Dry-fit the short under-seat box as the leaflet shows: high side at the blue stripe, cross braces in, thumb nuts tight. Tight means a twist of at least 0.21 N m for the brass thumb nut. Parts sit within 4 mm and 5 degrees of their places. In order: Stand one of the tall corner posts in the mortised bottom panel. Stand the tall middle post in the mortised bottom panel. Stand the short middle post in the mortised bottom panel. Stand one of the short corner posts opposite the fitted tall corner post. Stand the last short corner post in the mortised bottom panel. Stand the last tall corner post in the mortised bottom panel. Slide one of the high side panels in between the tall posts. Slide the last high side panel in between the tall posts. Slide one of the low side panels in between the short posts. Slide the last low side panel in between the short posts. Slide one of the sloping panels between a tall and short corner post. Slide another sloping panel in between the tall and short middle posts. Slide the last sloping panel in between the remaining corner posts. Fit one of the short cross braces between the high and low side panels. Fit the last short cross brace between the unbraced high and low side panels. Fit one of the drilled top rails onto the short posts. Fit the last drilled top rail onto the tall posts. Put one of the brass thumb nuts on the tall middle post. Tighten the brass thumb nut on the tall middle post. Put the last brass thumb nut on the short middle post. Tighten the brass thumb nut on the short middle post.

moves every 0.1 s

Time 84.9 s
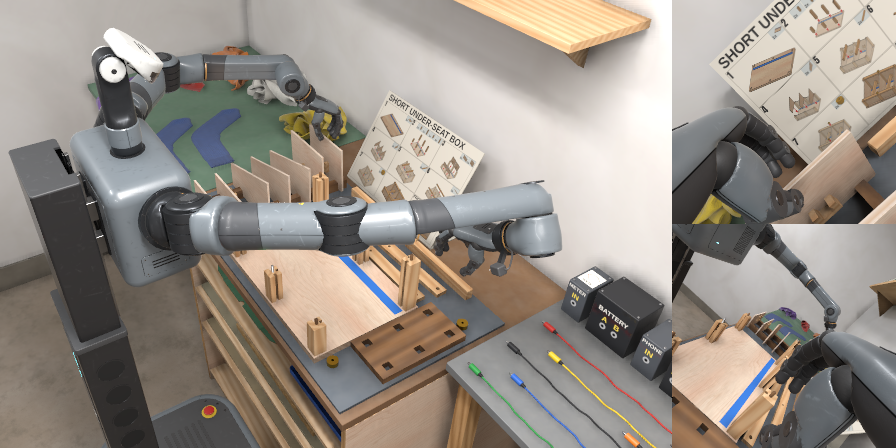C539 R561724503479595523436469570046t517516623i526578625m506578625r487540566e504678474 L496755678500600500409501459023t517473623i525433624m506433625r486432621e387695656

L501519500
L500515500
L499509500
R499499499
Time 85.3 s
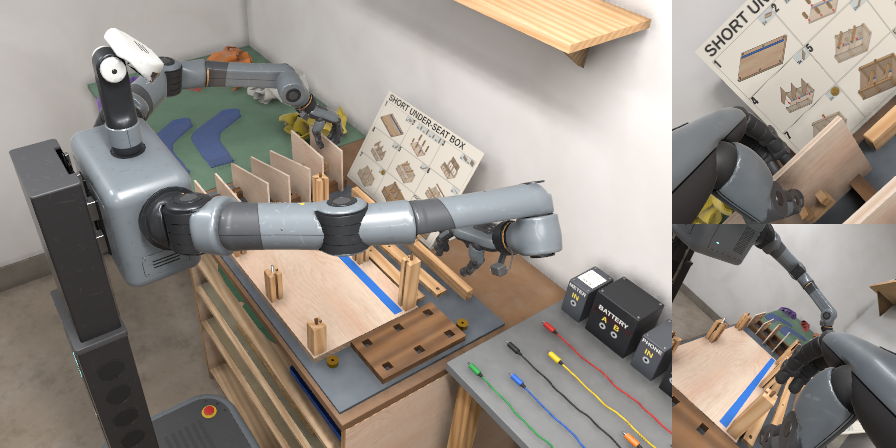C539 R561724503479595523436469570046t517516623i526578625m506578625r487540566e503678474 L496761678500600500409501459023t517473623i525433624m506433625r486432621e388697655

hold
hold
L500500500
Lt499498500i500502500m500503500r500503500
Lt499496500i500504500m500505500r500505500
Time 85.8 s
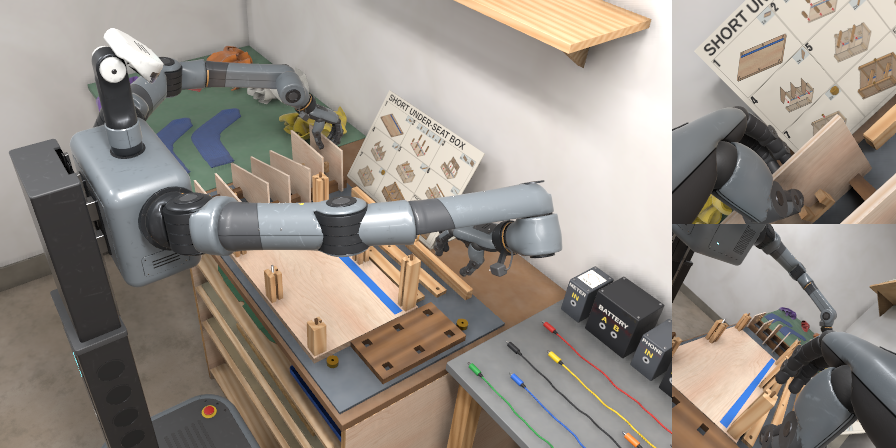C539 R561724503479595523436469570046t517516623i526578625m506578625r487540566e503678474 L496762678500600501409501459023t517473623i525434624m506434625r486433621e388697655

Lm500505500r500505500
R500500500 Lt500496500i500504500m500505500r500505500
Lt500496500i500504500m500505500r500505500
Lt500496500i500504500m500505500r500505500
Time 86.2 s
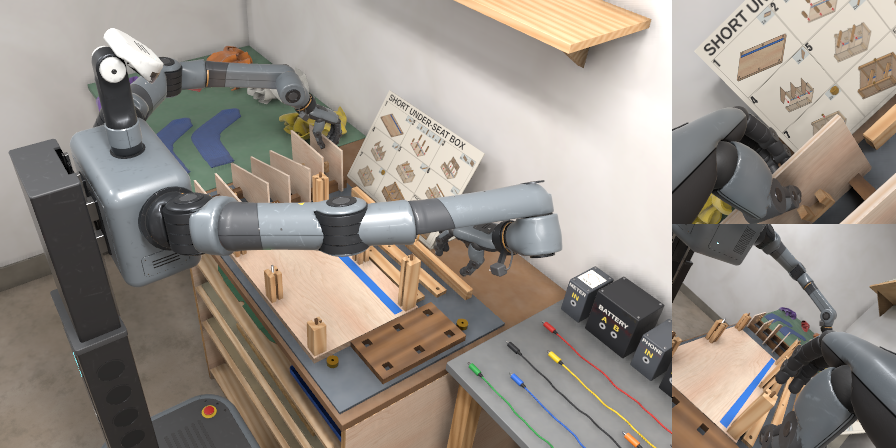C539 R561724503479595523436469570046t517516623i526578625m506578625r487540566e503678474 L496762678500600501409501459012t517468623i525438624m506440625r486439621e388697655

Lt500496500i500504500m500505500r500506500
Lt500496500i500504500m500505500r500506500
Lt500496500i500505500m500505500r501506500
Lt500498500i500505500m500505500
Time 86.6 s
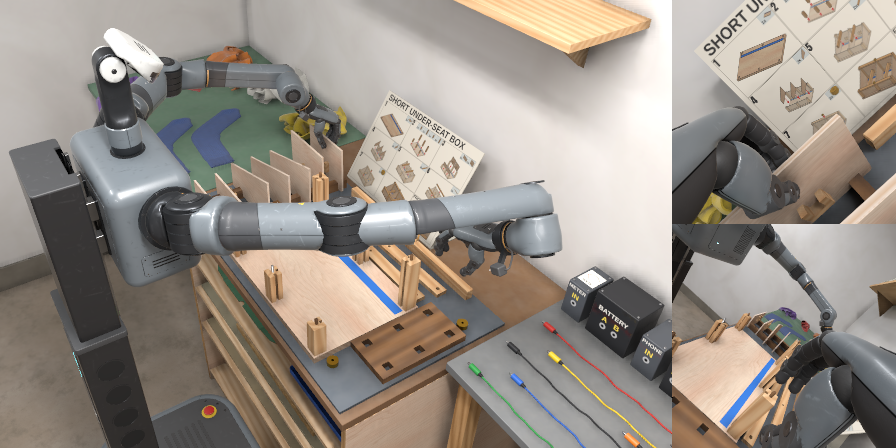C539 R561724503479595523436469570046t517516623i526578625m506578625r487540566e503678474 L496762678500600501409501459004t517464624i524443625m506445625r487446621e388697655

Lt501495498i500503499m500502499r500504500
Lt502481493i499508496m500504497
Lt504470486i499514493m500507495
Lt504468484i499517492m500509495r500504498
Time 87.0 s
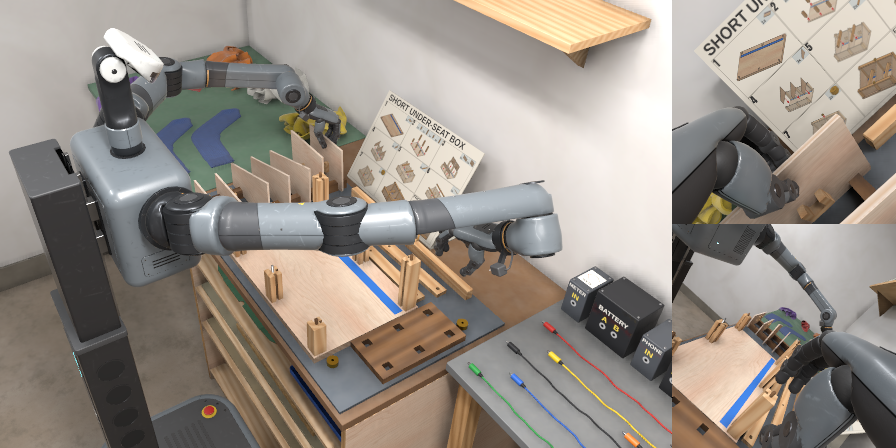C539 R561724503479595523436469570046t517516623i526578625m506578625r487540566e503678474 L496762678500600501409501459001t517462623i524444624m506446624r487449622e388697655

Lt504469485m500510495r500506497
Lt504470486
L500498500r501507497
L500495500
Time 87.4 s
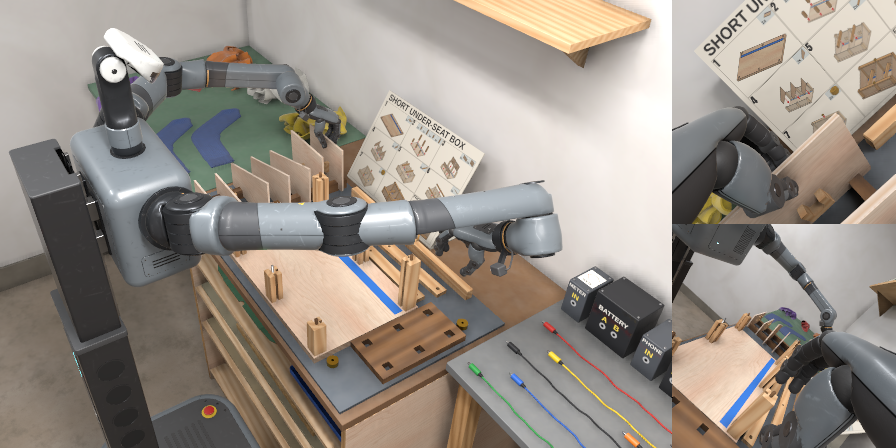C539 R561724503479595523436469570046t517516623i526578625m506578625r487540566e503678474 L496762678500600501409501459000t516462623i524444624m506446624r487449621e388697655

L500490500
L500482499
L499473499
L499463500
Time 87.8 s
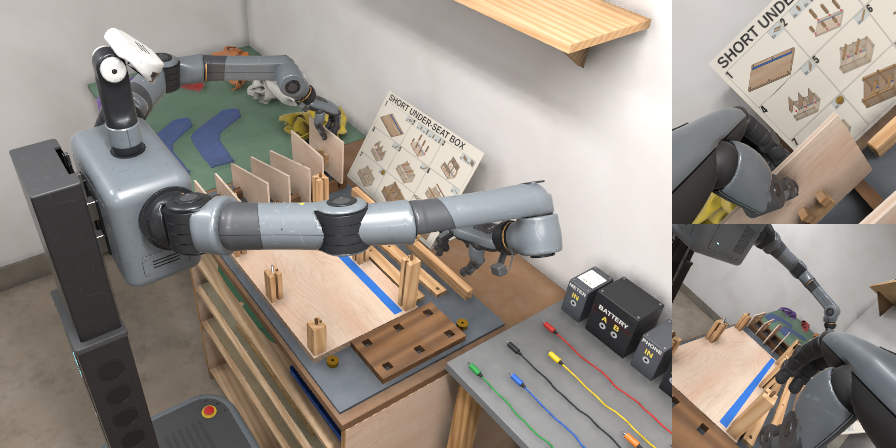C539 R561724503479595523436469570046t517516623i526578625m506578625r487540566e503678474 L496753678501600501409501459000t517462623i524444624m506447624r487450621e387695656

L500455498r500505498
L503449491
L505450482
L510458469500500501500
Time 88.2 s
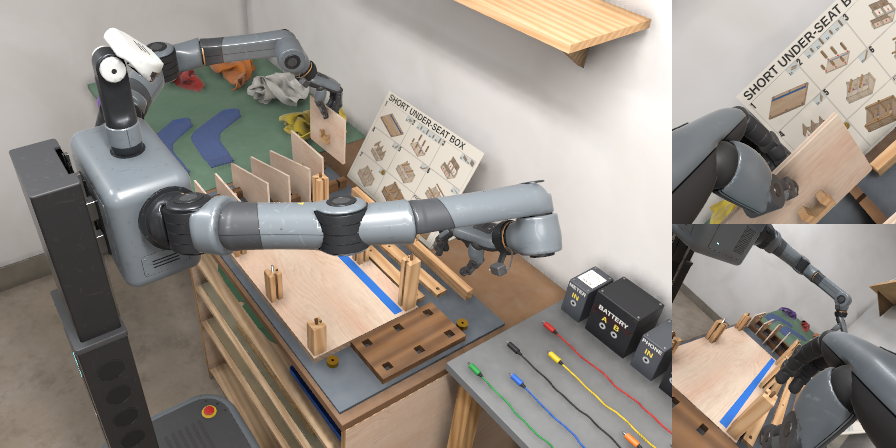C539 R561724503479595523436469570046t517516623i526578625m506578625r487540566e503678474 L498732672501600501409501459000t517462623i524444624m506447624r487450622e386687656

L514468457
L516480449501500502500
L517487446
L517491446501499501500e523490493
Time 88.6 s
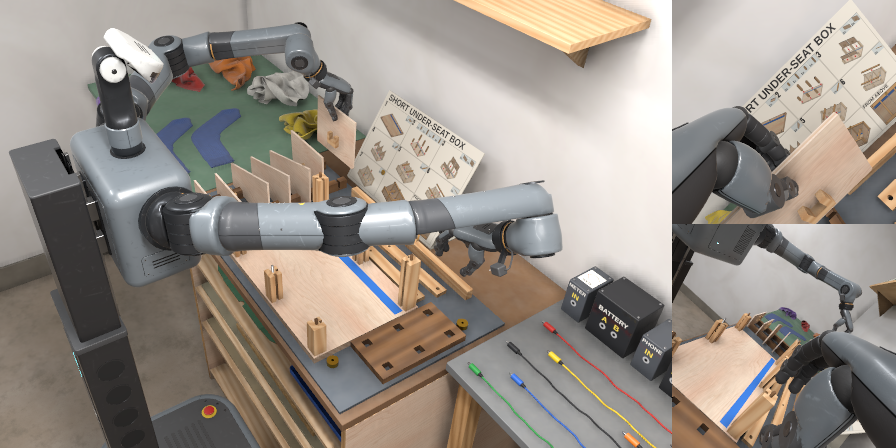C539 R561724503479595523436469571046t517516623i526578625m506578625r487540566e503678474 L504724651499600502409499459000t517462623i524444624m506447624r487450622e394682654

L518491444501499501500e526490491
L517491445e531489488
L517491445501500501500
L517490445501500501500
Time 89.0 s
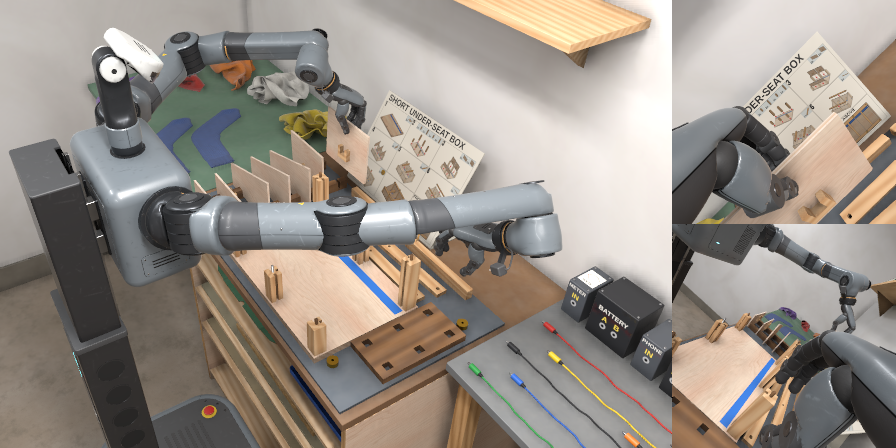C539 R561724503479595523436469571046t517516623i526578625m506578625r487540566e503678474 L512720627497600503409499458000t517462623i524444624m506447624r487450622e406678649

L517491446501500501500
L517491445501500501500
L517491446501500501500
L517490446501500501500
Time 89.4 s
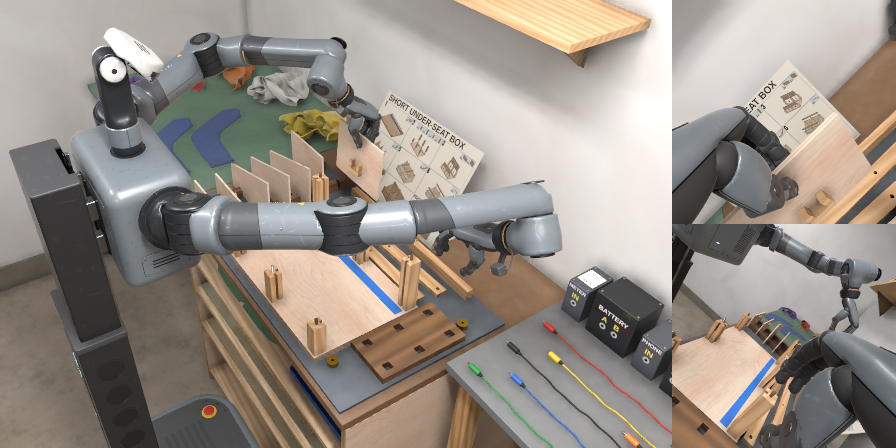C539 R561724503479595523436469571046t517516623i526578625m506578625r487540566e503678474 L519717603496600504409498458000t517462623i524444624m506447624r487450622e421674639

L517491445501500501500
L517491445
L517491446501500501500
L517491446
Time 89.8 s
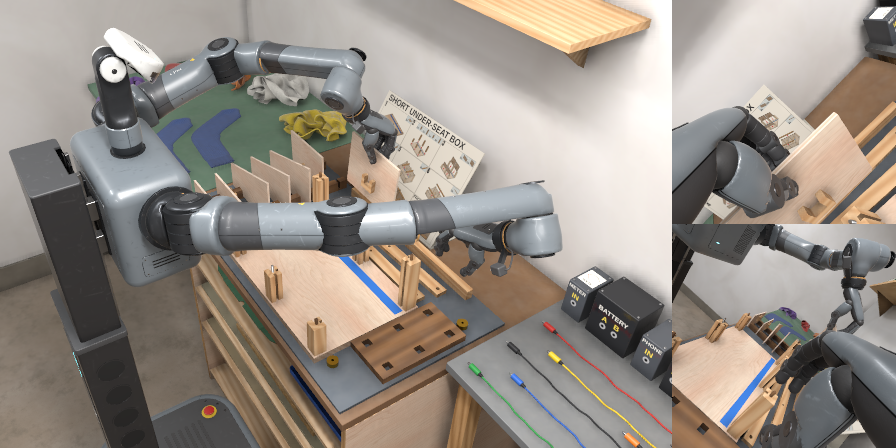C539 R561724503479595523436469571046t517516623i526578625m506578625r487540566e503678474 L527713580493600506409496458000t517462623i524444624m506447624r487450622e434671623

L517492445501500500500
L515494450501500500500
L513498456
L509507469500500500500
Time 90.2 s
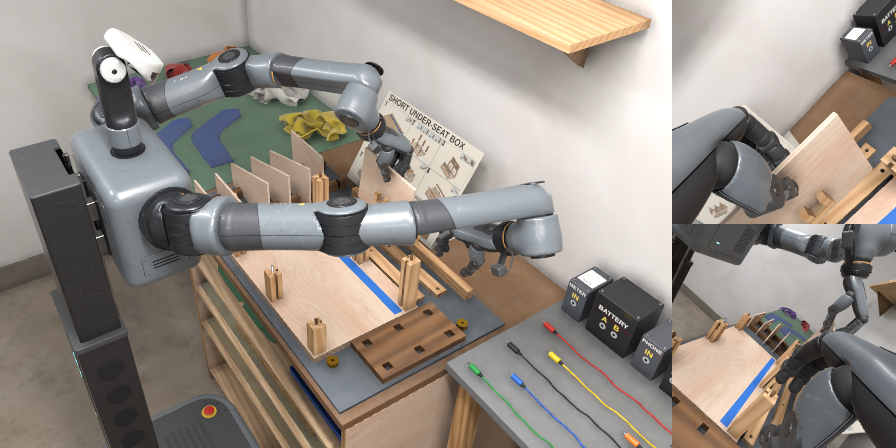C539 R561724502479595523436469570046t517516623i526578625m506578625r487540566e503678474 L533711559493599507409496458000t517462623i524444624m506447624r487450622e444669603

L505514482
L503514493
L501510499
L499505501
